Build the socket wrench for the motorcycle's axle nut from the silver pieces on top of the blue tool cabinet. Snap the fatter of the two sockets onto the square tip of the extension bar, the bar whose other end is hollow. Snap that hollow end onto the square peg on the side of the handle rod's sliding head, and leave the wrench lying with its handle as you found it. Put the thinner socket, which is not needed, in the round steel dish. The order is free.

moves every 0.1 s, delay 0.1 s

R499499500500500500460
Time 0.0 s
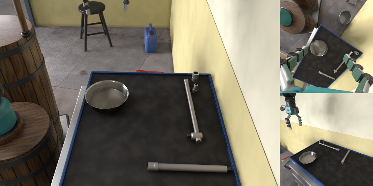C541 R470597471500600500595500532116

R501501500500499500460
R506504499500497500460
R514509497500493500500
R524516496500489500500
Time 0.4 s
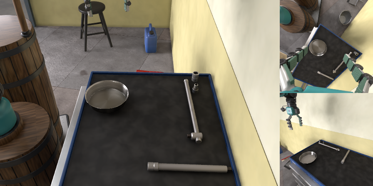C541 R472599471500600500594500535115

R532522495500485500460
R537526494500483499460
R539527493500482499460
R540528493500481500466
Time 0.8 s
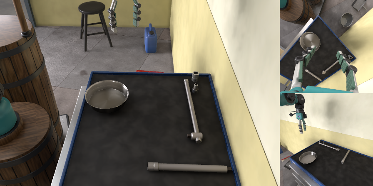C541 R487610469500600500583500556076

R540528493500481500500
R540528493500482499500
R540527493500482499500
R540527493500481499500
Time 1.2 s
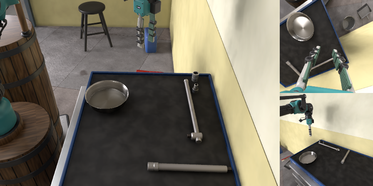C541 R506623466500600501563500578041

R540528493499481499500
R540528493499482499500
R540527494500482500500
R540527493500481500500
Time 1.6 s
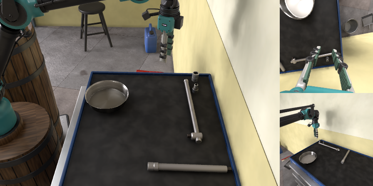C541 R522634463500600500541500591042

R540528493500481499500
R540528493500482499500
R537525494500483499500
R532522495500485499500
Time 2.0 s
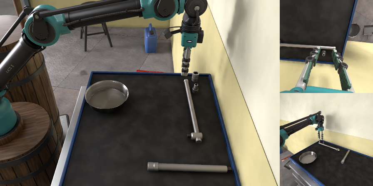C541 R543649460499600500510500599042

R524516496500489499500
R516510497500493500500
R507505499500496500500
R501501500
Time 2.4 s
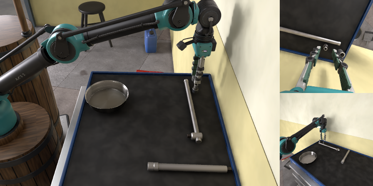C541 R553656459499600500495499600042

hold
hold
hold
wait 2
R498497501
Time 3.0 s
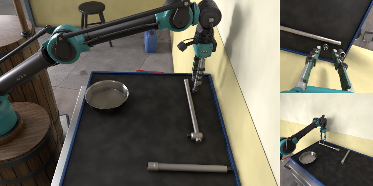C541 R553656459500600500494500600042

hold
R498497501
hold
hold
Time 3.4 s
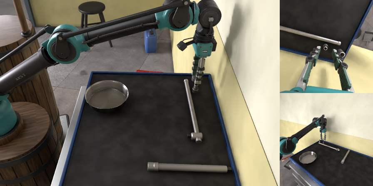C541 R553656459500600500494500600042

R499504500
R499510500
R500517499
R500522499
R500523499
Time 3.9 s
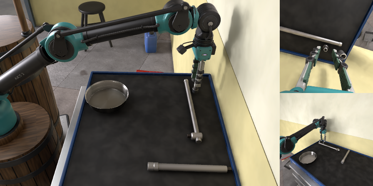C541 R553661459500600500494500600042

R500519500
R500512500
R499506500
hold
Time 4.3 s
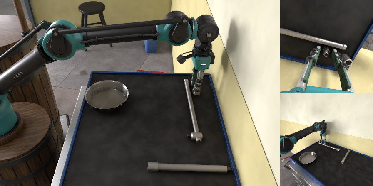C541 R554670458500600500494500600042

hold
R499499501500500500460
R499499501500500499460
R499498501500500499460
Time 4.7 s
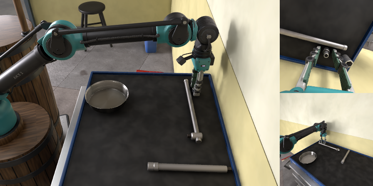C541 R554671458500600500494499600042

hold
R499498500500500500468
hold
hold
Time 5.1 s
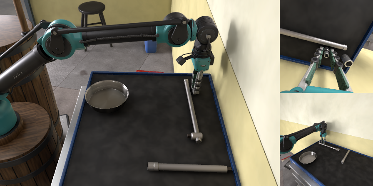C541 R554671458500600501494499600022

hold
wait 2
R498494500
R498488500
R499479501
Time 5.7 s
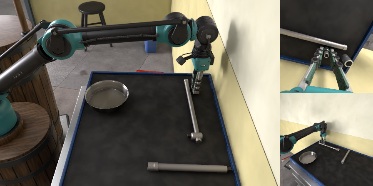C541 R554670458500600501494499600022

R498471500
R493468499
R487470498
R476477497
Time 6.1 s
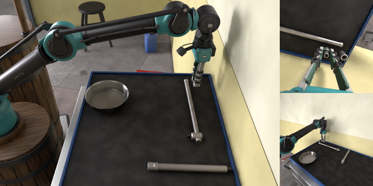C541 R553659458500600501494499600022

R464484494
R455488492
R451491492
R450493492
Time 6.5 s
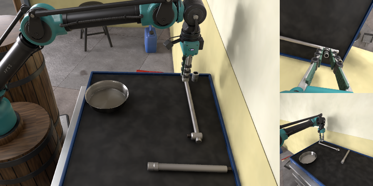C541 R539652455501600501494499600022

R450493492
R450493492
R450494492
R450496492
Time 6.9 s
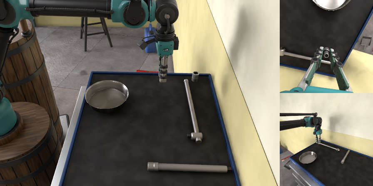C541 R519650452501600501494499600022

R449497492
R449498491
R450499491
R450500492
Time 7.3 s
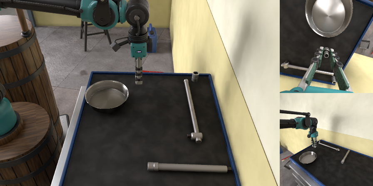C541 R494649447501600501494499600022

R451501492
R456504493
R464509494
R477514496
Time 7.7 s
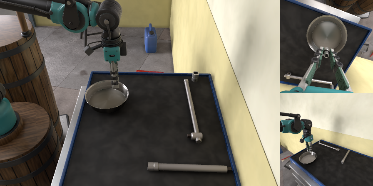C541 R473651443501600501494499600022

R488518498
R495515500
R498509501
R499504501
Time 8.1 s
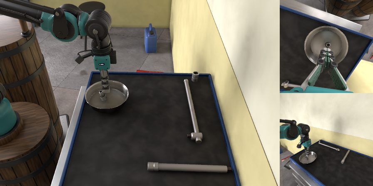C541 R467658441501600501494499600000

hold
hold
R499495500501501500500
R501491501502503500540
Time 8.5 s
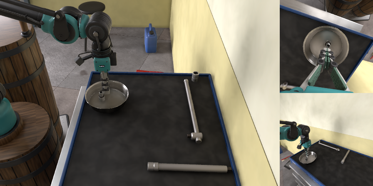C541 R467660442500600501494499600000

R508488503503508500540
R516487505505512500540
R527488508508517501540
R537491511510521501540
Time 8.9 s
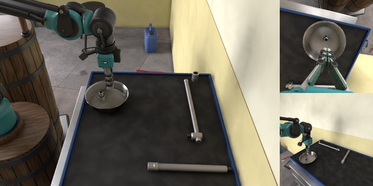C541 R472655443500600507509493599002

R544495512511523502540
R547497513512523503529
R548497514512523504500
R548497514512524505500
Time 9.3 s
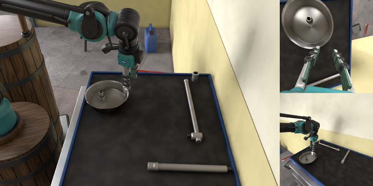C541 R492653449501597524543478588048

R548498514512524506500
R548500514512523507500
R548501514513523508500
R548502514513524509500
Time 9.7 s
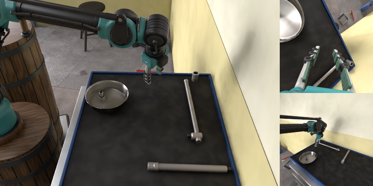C541 R511653455501593538570472566048

R548503513513524511500
R548503514514523512500
R548504514514522513500
R547503513513521513500
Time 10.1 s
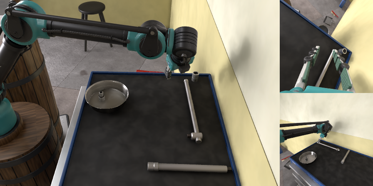C541 R536655462502582556594480526048

R542503512512519512500
R535502510511516511500
R525501507508511508500
R515500505505507504500
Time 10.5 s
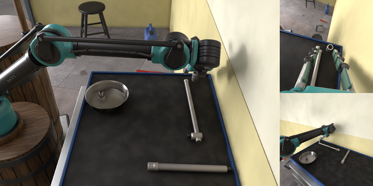C541 R553657467503573568600497499048

R506499503
R501499501501501500500
R499498500
hold
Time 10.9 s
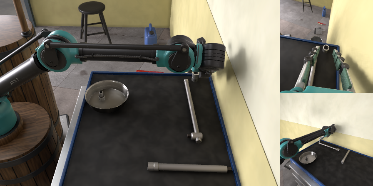C541 R556657468504571571600500494048

hold
hold
R499502503
R499507506
R499514509
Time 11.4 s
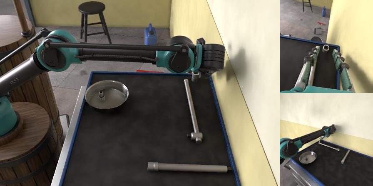C541 R556658469504571571600500494048

R500519512
R500519513
R500516511
R499510507
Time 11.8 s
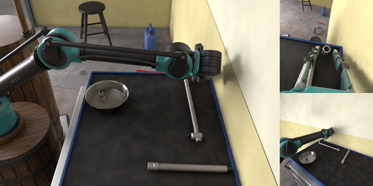C541 R556667474504571571600500494048

R499504504
hold
hold
R499498500500500500460
R499499500500500500460
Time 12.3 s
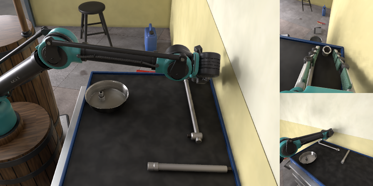C541 R557669475504571571600500494048

R499499500500500500460
R499498501500500500460
R498498501500500500464
R498498500
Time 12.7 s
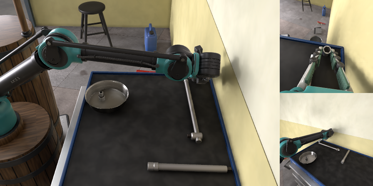C541 R557669475504571571600500494027

R499498500
hold
hold
hold
R498494500498500500500
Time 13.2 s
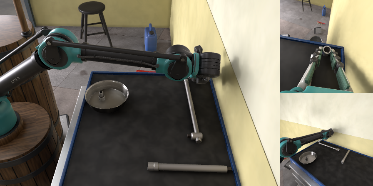C541 R557669475504571571600500494026

R498490500496500500500
R495487501492500500500
R490486503487500500500
R484488505481500501500
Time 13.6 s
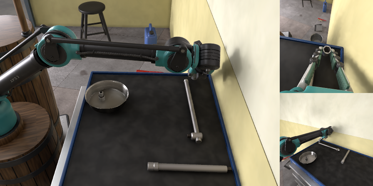C541 R555665475504577564600500494026

R480490505475500501500
R477492506472499501500
R475494507470499502500
R474496507469500502500
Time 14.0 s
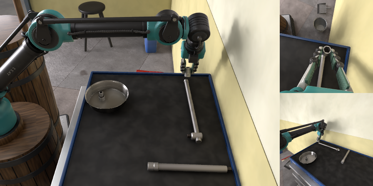C541 R547662477502595531600499496026

R473497507469500502500
R473499506469500502500
R474501506469500502500
R474502507469500502500
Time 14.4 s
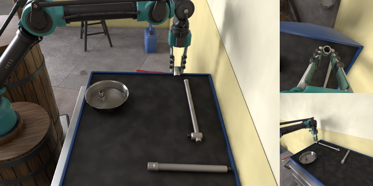C541 R535662479501599485600499496026

R474503507470500503500
R476505506472500503500
R479506505474500502500
R484507504479500502500
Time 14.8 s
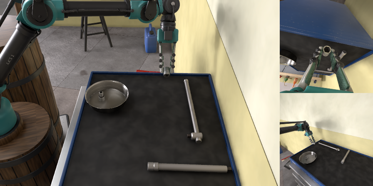C541 R525665482499583445600499497026

R489508503486500502500
R495508502492501501500
R498506501496500500500
hold
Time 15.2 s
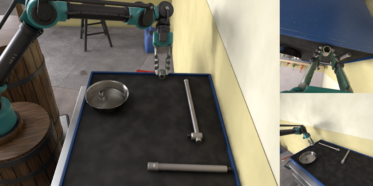C541 R522669483498571430600500497026

hold
hold
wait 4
R499500499
R499501499
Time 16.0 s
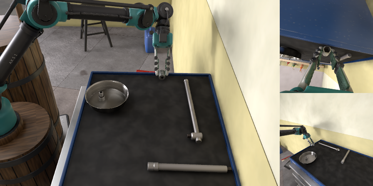C541 R521669483498571429600500498026

R499502500500501500500
R499502500
R499502500
R499501500
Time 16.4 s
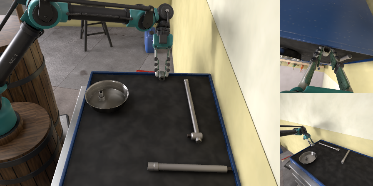C541 R522670482498571429600500497026

hold
R500499500500500500513
hold
R499499500
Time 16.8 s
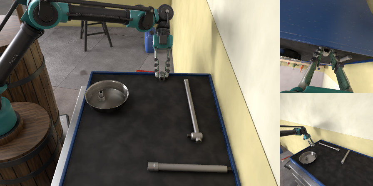C541 R522671482498571429600500497026

hold
hold
hold
hold
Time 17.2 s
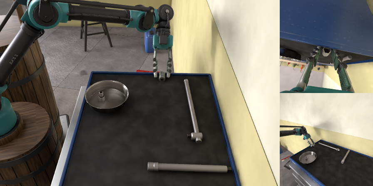C541 R522671482498571429600500497039

hold
R499494500500501499500
R499489499501502498500
R499484494502503497500
R500481488503505494490
R502482477504509492500
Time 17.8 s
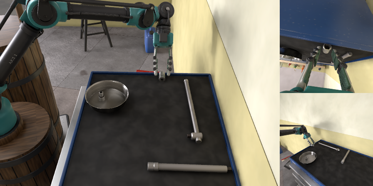C541 R522667481497572431600498494039

R503486465505511490500
R504491455506513488500
R504493450506514488500
R505494449506514488500
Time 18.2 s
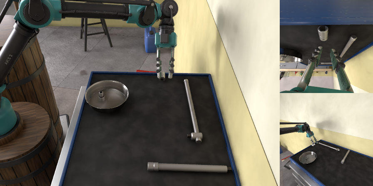C541 R524662467497578437596484477029

R505495449506515488500
R504495449506515489500
R504495449507515490500
R505496449507516490500
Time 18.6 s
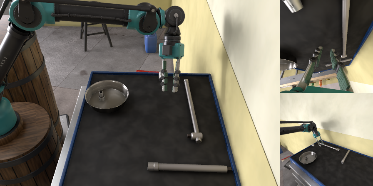C541 R527660447497583445586473456029

R505497448506516490500
R505497449506516490500
R505498449506517491500
R505500449507518491500
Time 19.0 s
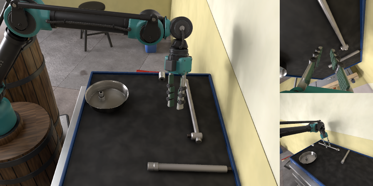C541 R530659421498590456565468431029

R505500449507518491500
R504500449507518492500
R504500449507519493500
R505501449507519494500
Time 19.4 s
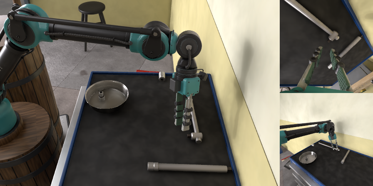C541 R533660398498595468538471412029

R505500450506519494500
R504500454506517495500
R503500461505514496500
R502499473503511497500
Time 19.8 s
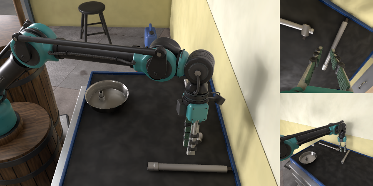C541 R536661376498598479509479403029

R501499484502507498500
R500499493
hold
hold
